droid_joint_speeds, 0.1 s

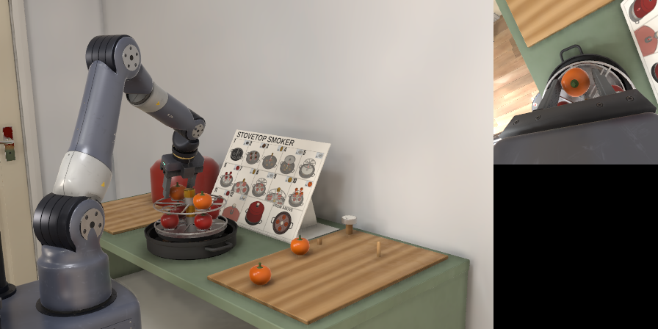R joints -22 33 85 27 52 105, 497 267 142, 7 42 -91, 99 -15 1, 62. Torso joints 512. Base. Camera -413 -1142 562, 62 75 -20, 77 -64 -3

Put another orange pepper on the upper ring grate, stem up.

[0.00, 0.00, 0.00, 0.00, 0.00, 0.00, 0.44, 0.000, 0.000, 0.000, 0.00]
